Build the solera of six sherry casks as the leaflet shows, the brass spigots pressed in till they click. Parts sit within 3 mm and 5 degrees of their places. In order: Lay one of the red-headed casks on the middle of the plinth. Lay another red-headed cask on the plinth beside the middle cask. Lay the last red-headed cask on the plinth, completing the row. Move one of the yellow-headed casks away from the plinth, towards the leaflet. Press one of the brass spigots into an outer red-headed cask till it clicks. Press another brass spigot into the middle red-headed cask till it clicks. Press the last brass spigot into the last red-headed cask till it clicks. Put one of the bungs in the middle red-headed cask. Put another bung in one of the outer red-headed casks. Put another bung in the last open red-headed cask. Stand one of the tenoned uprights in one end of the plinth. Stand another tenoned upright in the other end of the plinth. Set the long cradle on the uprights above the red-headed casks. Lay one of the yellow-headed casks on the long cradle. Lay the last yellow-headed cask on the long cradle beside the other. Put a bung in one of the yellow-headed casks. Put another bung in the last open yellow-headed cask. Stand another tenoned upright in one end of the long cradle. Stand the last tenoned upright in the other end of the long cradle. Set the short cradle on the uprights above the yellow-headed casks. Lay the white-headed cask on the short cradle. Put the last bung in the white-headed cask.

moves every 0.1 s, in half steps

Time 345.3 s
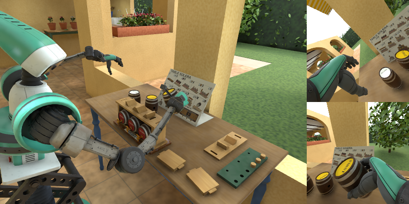C526 R529620506474564573573464558088t515495625i521598625m504597625r487596622l472593608e479629391 L438599575524590536433542439081t515501625i521405626m504405626r487405622l473405607e328592539

R458462507488474473500
R458464507486474475500
R458464507488472476500
R457466505489474475500
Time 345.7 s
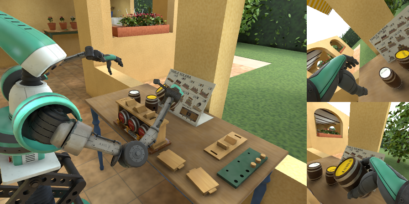C526 R521613507474575561553459574088t515495625i521598625m504597625r487596622l472593608e482624393 L438599575524590536433542439081t515501625i521405626m504405626r487405622l473405607e328592539

R457468505488474473500
R457472505488474473500t502545500r500494500
R457470505488474476500
R457472505486474475500
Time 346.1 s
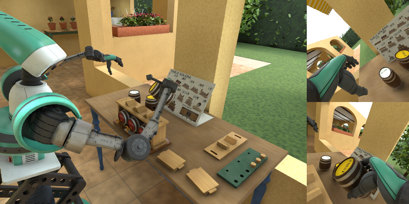C526 R512608508479585549531458585088t515494625i521598625m504597625r487596622l472593608e484619395 L438599575524590536433542439081t515501625i521405626m504405626r487405622l473405607e328592539

R457474508488474473500
R455476506488474473500
R455478506486474475500
R457478505486474475500
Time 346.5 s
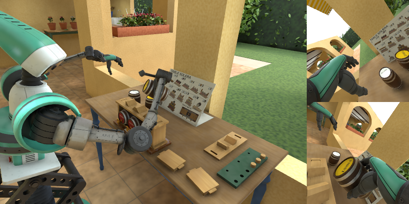C526 R503604509488592537506463593088t516495625i521598625m504597625r487596622l472593608e486613400 L438599575524590536433542439081t515501625i521405626m504405626r487405622l473405607e328592539

R455480506488474476500
R455482506488474476500t500545500i499473501r501493501
R455484506488474473500
R454486505488474473500
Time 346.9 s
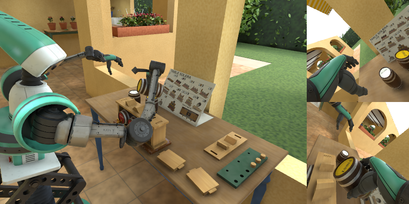C526 R494602510500596528483473595088t516495625i521598625m504597625r487595622l472593608e486608405 L438599575524590536433542439081t515501625i521405626m504405626r487405622l473405607e328592539

R454488505486474475500
R456490503486474475500t499544500r501494500
R455492506486472475500
R455496506488474473500
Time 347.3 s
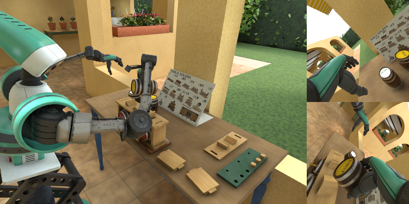C526 R486601511513597519461487591088t516495625i521598625m504597625r487596622l472593608e486603410 L438599575524590536433542439081t515501625i521405626m504405626r487405622l473405607e328592539

R453500506489474475500
R454506505488474476500
R454510505486474475500
R459520504488476476500
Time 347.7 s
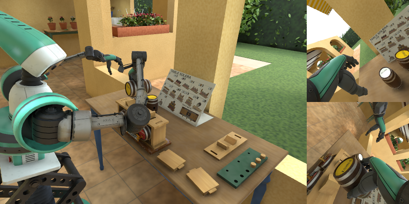C526 R477603513528595514444504583088t516495625i521598625m504597625r487596622l472593608e484599416 L438599575524590536433542439081t515501625i521405626m504405626r487405622l473405607e328592539

R460530502489478478500
R470540502491484484500t498544500m501484500
R481540503497490490500e499510498
R490534501499494496500
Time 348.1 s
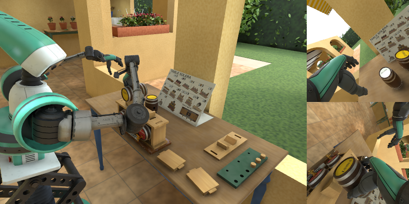C526 R472611513537592513437515576088t515495625i521598625m504598626r487596622l472593608e483600417 L438599575524590536433542439081t515501625i521405626m504405626r487405622l473405607e328592539

R497524500
R499512498
R499504498
hold
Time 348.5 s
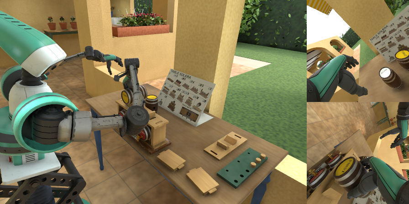C526 R472614513537592513436515576088t515495625i521598625m504598626r487596622l472593608e483602417 L438599575524590536433542439081t515501625i521405626m504405626r487405622l473405607e328592539

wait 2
R500500500
R500504500
R499510498
R499516498
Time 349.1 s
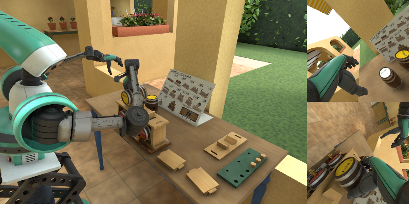C526 R472615513537592513436515576088t515495625i521598625m504598626r487596622l472593608e483603416 L438599575524590536433542439081t515501625i521405626m504405626r487405622l473405607e328592539

R500518500502500499500
R500518500
R500516500
R499514498501500502500
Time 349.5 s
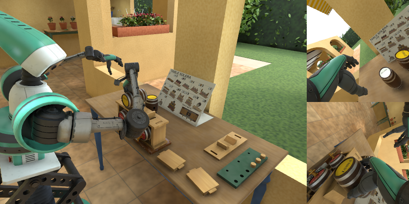C526 R472620514537592514436515576088t515495625i521598625m504598626r487596622l472593608e483605415 L438599575524590536433542439081t515501625i521405626m504405626r487405622l473405607e328592539

R499510498
R499506498
R498502501
R498502501
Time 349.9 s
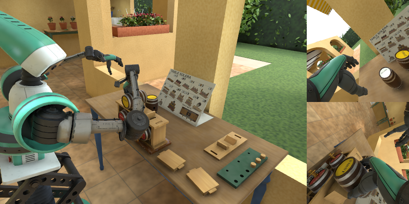C526 R472621513537592514436514576088t515495625i521598625m504598626r487596622l472593608e483606415 L438599575524590536433542439081t515501625i521405626m504405626r487405622l473405607e328592539

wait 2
R500504500t499522503i499486502m501492500r500497500
Rt500501500i500501500m500500501r500501500
Rt500499500m500501500l500501500
Ri500502500m500502500r500502500
Rt501499500i500502500m500502500r500502500l500502499
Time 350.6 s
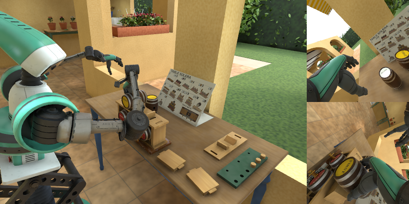C526 R472622514537592514436514576094t514490624i521600625m504599626r487597621l472594608e483606415 L438599575524590536433542439081t515501625i521405626m504405626r487405622l473405607e328592539

Rt501500500i500503500m500503500r500503500l500503499
Rt501499500i500503500m500503500r500504500l500504498
Rr500503500
hold
hold
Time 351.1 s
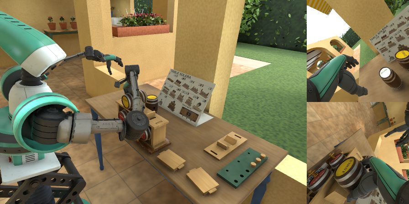C526 R472622514537592514436514576096t514489623i521604625m504603626r487601622l473595607e483606415 L438599575524590536433542439081t515501625i521405626m504405626r487405622l473405607e328592539

hold
R500498500t501501500i500499500
Ri500498500
R500496497
Ri500502499m500502500r500503500l499504498
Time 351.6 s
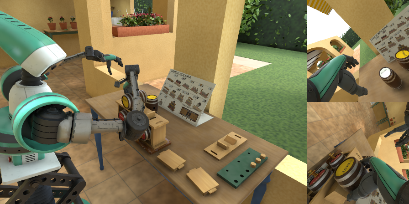C526 R472622513537592514436514576096t515490623i521602625m504603626r487601622l473595607e483606415 L438599575524590536433542439081t515501625i521405626m504405626r487405622l473405607e328592539

R502496499r500504500l499507497
Rt500498499i500504499m500504499r500505500l500506497
Rr500504500l499509495
Rt500498500
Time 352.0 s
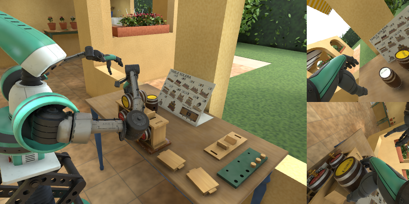C526 R472621513537592514436514576096t515488623i521607624m504607625r487607622l473600604e483606414 L438599575524590536433542439081t515501625i521405626m504405626r487405622l473405607e328592539

Rt500498500
hold
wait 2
R499496498
R499490498
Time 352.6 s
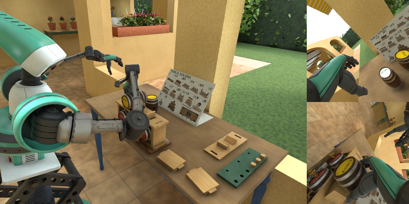C526 R472621513537592514436514576096t515487623i521607624m504607625r487608622l472602604e483606415 L438599575524590536433542439081t515501625i521405626m504405626r487405622l473405607e328592539

R500480500
R500472500
R499464498
R499460498
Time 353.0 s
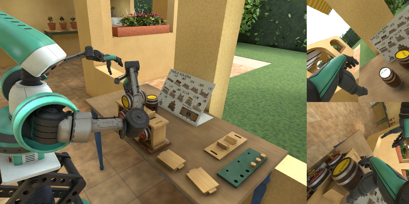C526 R472616513537592514436514576096t515487623i521607624m504607625r487608622l472602604e483604416 L438599575524590536433542439081t515501625i521405626m504405626r487405622l473405607e328592539

R500456500
R500462500
R500472500
R499486498
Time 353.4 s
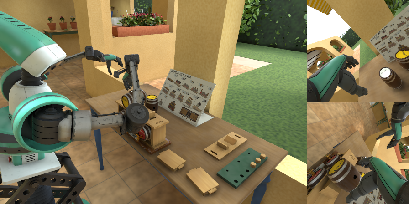C526 R472608513537592514436514576096t515487623i521607624m504607625r487608622l472602604e483600418 L438599575524590536433542439081t515501625i521405626m504405626r487405622l473405607e328592539

R499494498
R500496500
hold
hold
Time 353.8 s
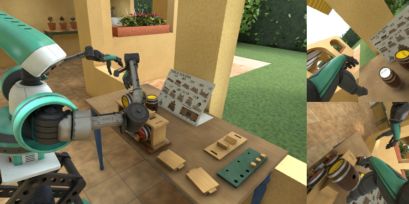C526 R472607513537592514436514576096t515487623i521607624m504607625r487608622l472602604e483599418 L438599575524590536433542439081t515501625i521405626m504405626r487405622l473405607e328592539

hold
R500480500
R501458502
R501446504500502503500
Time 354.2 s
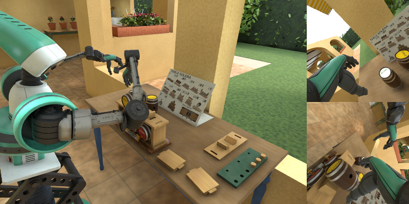C526 R472602513537592514436514576096t515487623i521607624m504607625r487608622l472602604e483597419 L438599575524590536433542439081t515501625i521405626m504405626r487405622l473405607e328592539

R500450503
R498468501
hold
hold
hold
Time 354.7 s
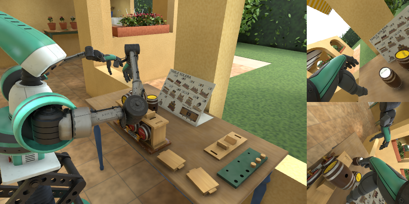C526 R472597514536592513437513576096t515487623i521607624m504607625r487608622l472602604e482593421 L438599575524590536433542439081t515501625i521405626m504405626r487405622l473405607e328592539

hold
B500499501
B502495507
B507488519
B513478533
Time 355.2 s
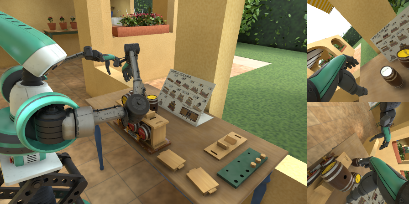C526 R471597516536592515434514574096t515487623i521607624m504607625r487608622l472602604e484593423 L435599576523590537436543436081t515501625i521405626m504405626r487405622l473405607e327592537

B519470546
B524463558
B528457567
R501500502 L501500502 B531453574
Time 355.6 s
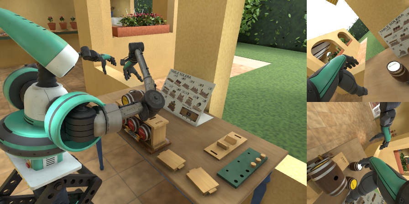C526 R472597526532592521422513562096t515487623i521607624m504607625r487608622l472602604e498593435 L425599579516590540448542426081t515501625i521405626m504405626r487405622l473405607e325592524

B533451578
B534450579
B533451576
B530454572
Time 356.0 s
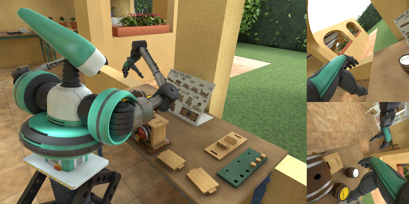C526 R469597539527592527411513543096t515487623i521607624m504607625r487608622l472602604e515593457 L412599581507590543465542416081t515501625i521405626m504405626r487405622l473405607e327592504

B526459564
B522465555
B518472543
B512480530
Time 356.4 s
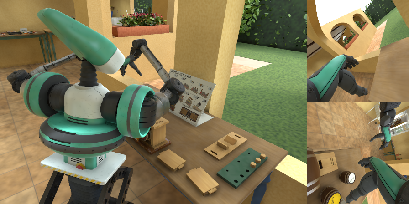C526 R466597548522592531405513529096t515487623i521607624m504607625r487608622l472602604e524593474 L403599580500590543478542412081t515501625i521405626m504405626r487405622l473405607e330592491

B506490515
hold
hold
hold
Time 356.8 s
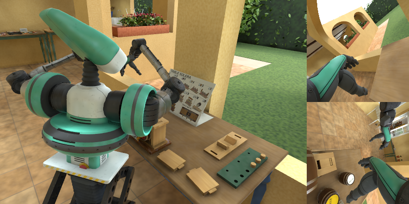C526 R464597548522592531405513528096t515487623i521607624m504607625r487608622l472602604e525593477 L401599580500590543479542412081t515501625i521405626m504405626r487405622l473405607e331592489

hold
hold
hold
hold
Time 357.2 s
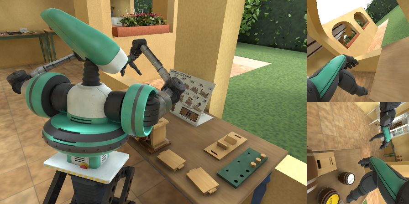C526 R465597548522592531405513528096t515487623i521607624m504607625r487608622l472602604e525593477 L402599580500590543479542412081t515501625i521405626m504405626r487405622l473405607e331592489

hold
R500500500500498500500
R504504502504492502500e510498497
R510510505510482502500e524502488
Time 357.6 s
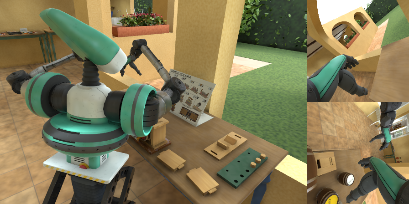C526 R465597549520592534404512524096t515487623i521607624m504607625r487608622l472602604e526593477 L402599580500590543479542412081t515501625i521405626m504405626r487405622l473405607e331592489

R514516507518472503500e538502480
R518520509522466505500e549504471
R523526509528460508500e560504462
R531530508535458510500e569504452
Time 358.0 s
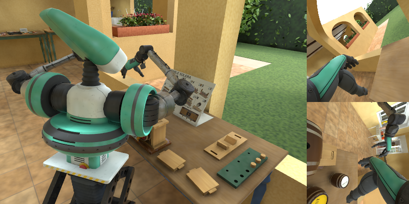C526 R468602551506584553400507500096t515487623i521607624m504607625r487608622l472602604e535593471 L402599580500590543479542412081t515501625i521405626m504405626r487405622l473405607e331592489

R536532506539460512500e573504441
R545530504541466515500e572504434
R554526502545474516500e570502428
R564524501545486516500e565502422
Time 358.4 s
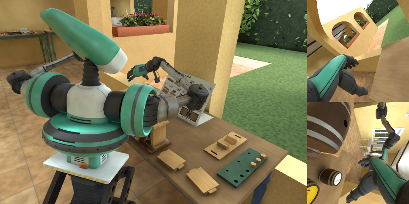C526 R477607553485564576402501480096t515487623i521607624m504607625r487608622l472602604e550594458 L402599580500590543479542412081t515501625i521405626m504405626r487405622l473405607e331592489

R571520503543496513500e554500425
R576518503540504510500e546498427
R578520502536510506500e537500435
R574514500528514502500e529498441
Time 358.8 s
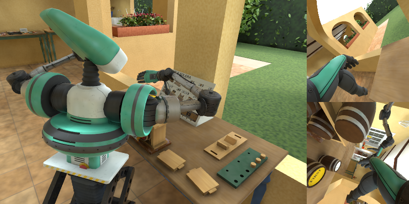C526 R493610554485540591401500484096t515487623i521607624m504607625r487608622l472602604e560594443 L402599580500590543479542412081t515501625i521405626m504405626r487405622l473405607e331592489

R558512498521514500500e519498455
R540508498513512500500e513500468
R520504499e505498485
hold
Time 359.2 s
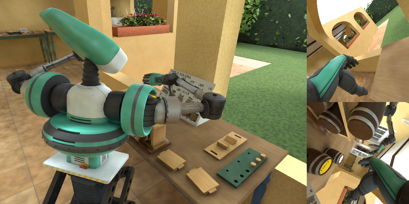C526 R500611554491533594400501490096t515487623i521607624m504607625r487608622l472602604e563594436 L402599580500590543479542412081t515501625i521405626m504405626r487405622l473405607e331591489

hold
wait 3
R500498500
R501498502
hold
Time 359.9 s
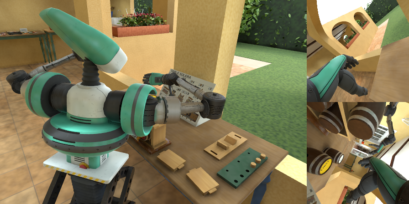C526 R501611554491533594400501490096t515487623i521607624m504607625r487608622l472602604e563593436 L402599580500590543479542412081t515501625i521405626m504405626r487405622l473405607e331591489

hold
hold
R499516498t500495497i500505497m500505497r500505497l500505497
R498536501
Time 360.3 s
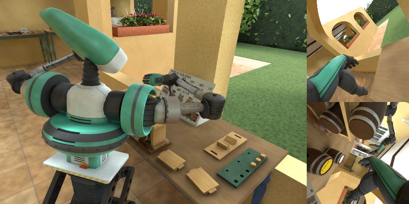C526 R500613554491533594400501490096t515484621i521608623m504609624r487610620l472604602e562594436 L402599580500590543479542412081t515501625i521405626m504405626r487405622l473405607e331591489

R497564503
R497582503l500504497
R496588501l499504497e491546502
R497578503500498503500e490542503
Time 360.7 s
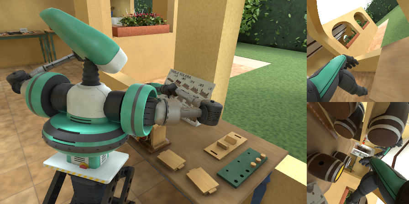C526 R500629555491533594400500490096t515483620i521612621m504612622r487613619l473607601e561602436 L402599580500590543479542412081t515501625i521405626m504405626r487405622l473405607e331591489

R498558501
R500538500500500500500l499504497
R499520498
R499508498
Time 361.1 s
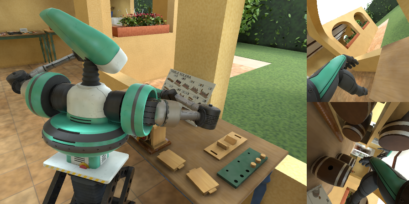C526 R500637555490533594401500490096t515482620i521612621m504612622r487613619l472608600e560607437 L402599580500590543479542412081t515501625i521405626m504405626r487405622l473405607e331591489

hold
R500500500
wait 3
R498504501
R498510504500498500500
